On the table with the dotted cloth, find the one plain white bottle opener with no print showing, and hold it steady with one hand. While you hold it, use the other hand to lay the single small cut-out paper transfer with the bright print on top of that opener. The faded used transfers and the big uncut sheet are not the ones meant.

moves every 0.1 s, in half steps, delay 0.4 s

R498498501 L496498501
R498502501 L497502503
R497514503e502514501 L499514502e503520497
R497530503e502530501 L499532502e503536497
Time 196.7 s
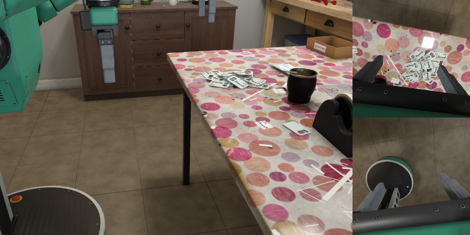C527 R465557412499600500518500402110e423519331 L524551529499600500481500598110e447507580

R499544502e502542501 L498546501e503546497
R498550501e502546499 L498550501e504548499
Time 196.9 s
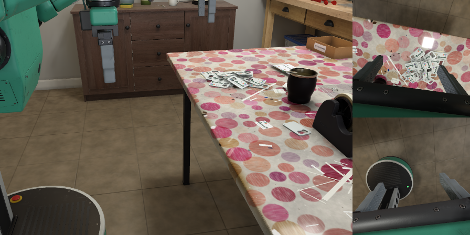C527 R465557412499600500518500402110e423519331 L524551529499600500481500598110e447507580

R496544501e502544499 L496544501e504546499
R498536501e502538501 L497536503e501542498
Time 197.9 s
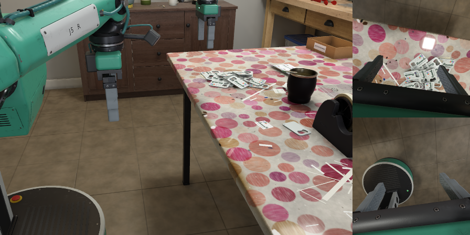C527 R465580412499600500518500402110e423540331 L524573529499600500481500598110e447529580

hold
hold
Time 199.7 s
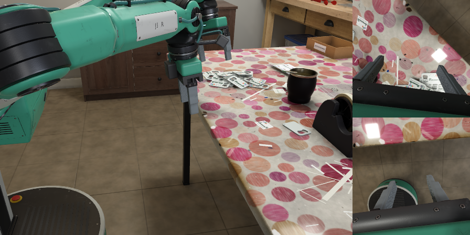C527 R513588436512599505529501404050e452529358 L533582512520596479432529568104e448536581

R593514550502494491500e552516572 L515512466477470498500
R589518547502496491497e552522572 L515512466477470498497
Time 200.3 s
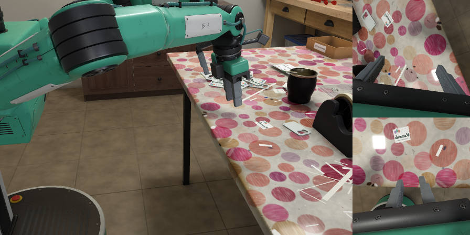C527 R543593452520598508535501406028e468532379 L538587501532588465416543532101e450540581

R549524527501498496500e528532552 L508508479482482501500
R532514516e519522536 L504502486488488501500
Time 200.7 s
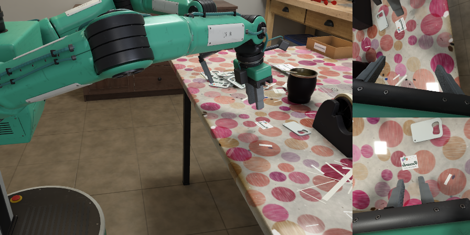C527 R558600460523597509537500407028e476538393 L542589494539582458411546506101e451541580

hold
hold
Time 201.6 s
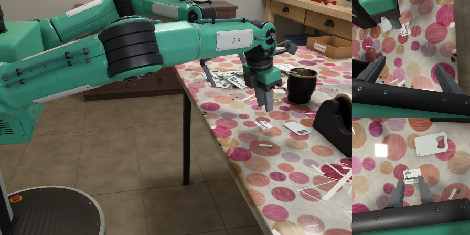C527 R563602462524597510538500407028e478540397 L543590492541580456411545499101e451542580

R501516502
R504534501
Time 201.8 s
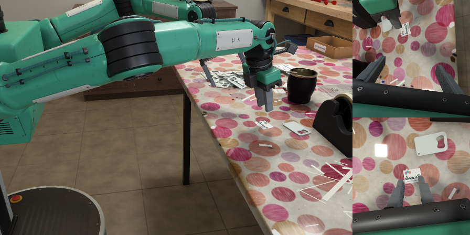C527 R563602462524597510538500407028e478540397 L542590492541580456411545499101e451542580

R507546502
R507546502
R505538503
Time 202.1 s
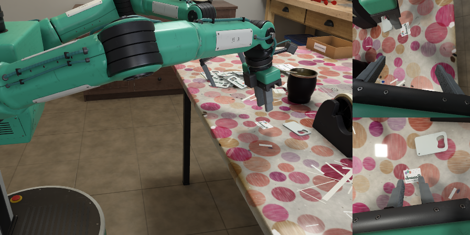C527 R563602462524597510538500407028e478540397 L542590492541580456411545499101e451542580

R503524503e506512513
R501516504
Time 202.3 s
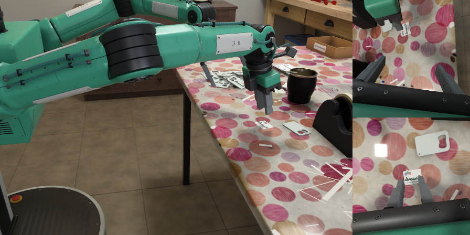C527 R564607462524597510538500407028e479543397 L542590493541580456411545499101e451542580

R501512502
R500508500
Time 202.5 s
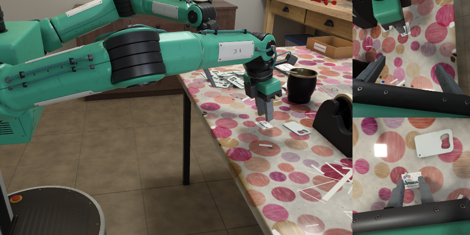C527 R564612462524597510538500407028e480546398 L542590493541580456411545499101e451542580

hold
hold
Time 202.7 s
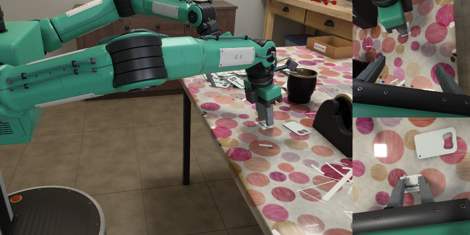C527 R565614462524597510538500407028e480546398 L542590492541580456411545499101e451542580

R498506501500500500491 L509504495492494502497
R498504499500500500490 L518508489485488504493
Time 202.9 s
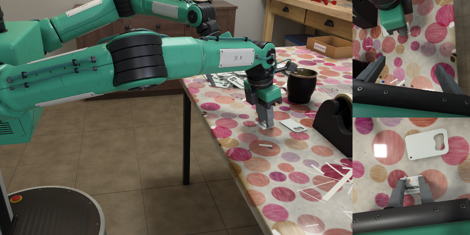C527 R565615463524597510538500407028e481546399 L542589493541580456411546499101e451542580

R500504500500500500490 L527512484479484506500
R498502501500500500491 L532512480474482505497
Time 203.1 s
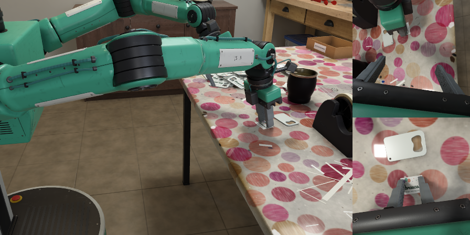C527 R565615463524597510538500407028e481546399 L542589493541580456411546499101e451542580

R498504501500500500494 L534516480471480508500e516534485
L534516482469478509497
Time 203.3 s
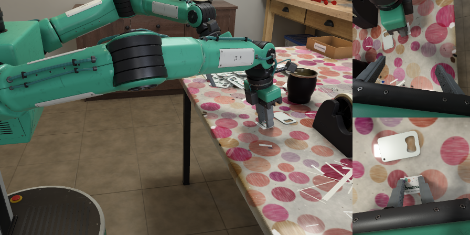C527 R565615463524597510538500407021e481546399 L543590492542579455411545497100e451543580

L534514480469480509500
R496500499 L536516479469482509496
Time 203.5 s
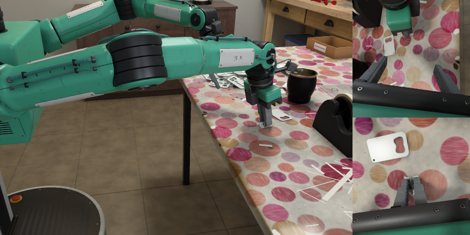C527 R565615463524597510538500407009e481546399 L547592490543576450410542486091e453547578

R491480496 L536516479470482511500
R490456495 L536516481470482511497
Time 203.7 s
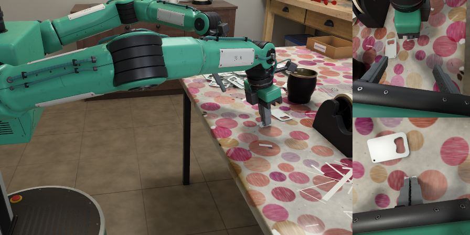C527 R565615463524596510538500407002e481546399 L551594488544571446410536474088e455550577

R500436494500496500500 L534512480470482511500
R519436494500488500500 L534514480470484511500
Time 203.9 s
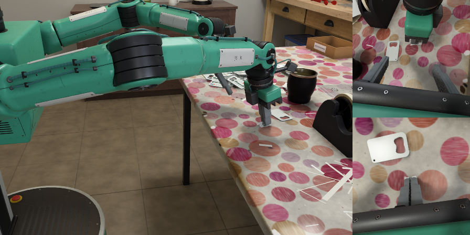C527 R565615463524596510538500407002e481546399 L555595486546567441411530464084e457555575

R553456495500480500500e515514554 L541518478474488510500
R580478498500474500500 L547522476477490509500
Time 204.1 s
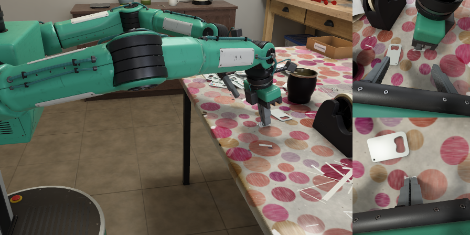C527 R565612462524597510538500407002e480544398 L559598483547562437413521455081e458560573

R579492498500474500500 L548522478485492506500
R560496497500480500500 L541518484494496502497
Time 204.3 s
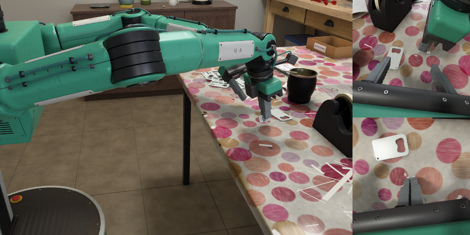C527 R565605462524597510540500408002e480543399 L563599481549557434416512448081e460565571

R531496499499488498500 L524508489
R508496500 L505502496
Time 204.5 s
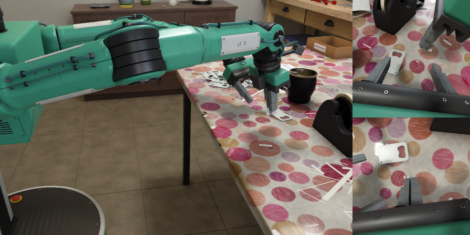C527 R570602461523597512545500411002e481544402 L566601479550553431417506445081e461568568

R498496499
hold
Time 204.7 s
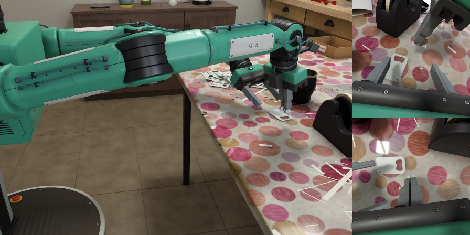C527 R581601461521597514555501417002e484552417 L573604476550550430419500442080e463575558

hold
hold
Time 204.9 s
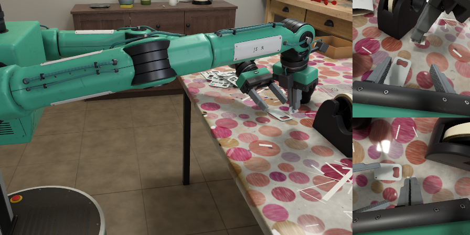C527 R584601461521597515558500419002e485553420 L575605475550550430419500442078e463576555

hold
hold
